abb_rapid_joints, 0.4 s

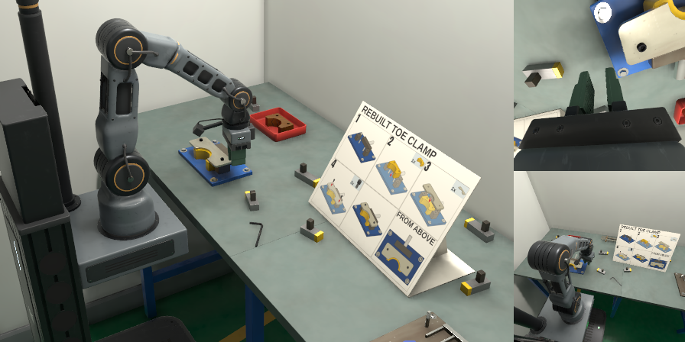R joints 2 0 130 1 50 11, 379 -7 82, 1 1 -100, 22 98 1, 20. Torso joints 429. Base. Camera -365 -1397 985, 43 74 -51, 86 -50 0
MoveAbsJ [1.6,-0.4,130.0,0.6,49.7,10.8], vmax, fine, tool0;
g_MoveTo 19.9;
Set_torso [429.3];
Set_base [0.0,0.0,0.0];

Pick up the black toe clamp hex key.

MoveAbsJ [14.6,-0.7,130.4,0.0,49.3,34.7], vmax, fine, tool0;
Set_base [-0.1,0.0,0.0];
